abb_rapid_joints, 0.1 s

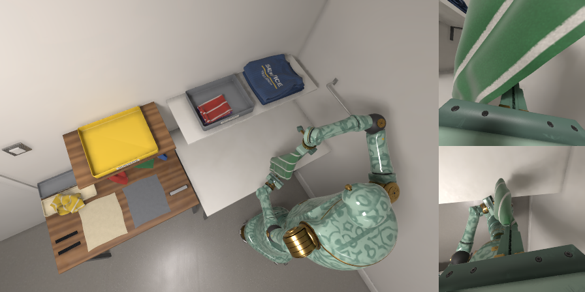R joints 119 18 -100 102 155 -114 109, 366 -63 1257, -8 -15 -98, 17 -98 14, 2. L joints 5 -2 -24 62 139 -67 -110, 366 -78 924, 31 -94 16, -95 -32 -1, 2. Torso joints 468. Base. Camera 210 603 2344, 32 -24 -92, -45 -89 7
T_ROB_R: MoveAbsJ [119.1,17.9,-100.0,102.3,155.4,-114.1,108.7], vmax, fine, tool0;
T_ROB_R: g_MoveTo 1.9;
T_ROB_L: MoveAbsJ [4.7,-1.7,-24.2,62.2,138.6,-67.0,-110.1], vmax, fine, tool0;
T_ROB_L: g_MoveTo 2.0;
Set_torso [468.0];
Set_base [0.0,0.0,0.0];

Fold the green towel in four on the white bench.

T_ROB_R: MoveAbsJ [118.9,18.1,-100.1,102.0,155.9,-114.1,110.2], vmax, fine, tool0;
T_ROB_R: g_MoveTo 2.9;
T_ROB_L: MoveAbsJ [4.7,-1.4,-24.5,62.7,138.0,-66.4,-109.6], vmax, fine, tool0;
T_ROB_L: g_MoveTo 2.5;
Set_base [0.2,0.0,0.0];
